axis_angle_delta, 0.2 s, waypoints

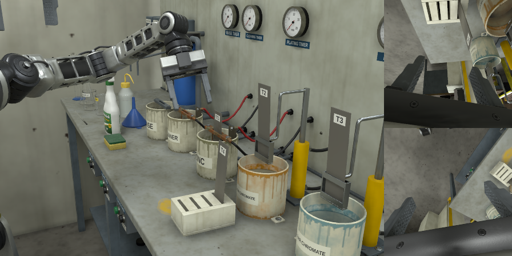R 277 34 513, 0 0 -100, 0 100 0, 110. L 425 398 303, 38 -38 -84, 86 48 17, 72. Camera 739 -478 547, -32 89 -32, 94 34 0

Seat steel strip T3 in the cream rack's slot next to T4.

right position: 0.0 0.0 0.0
left position: 3.0 -1.3 -2.1; rotation: 0.48 0.03 -0.88 10.8
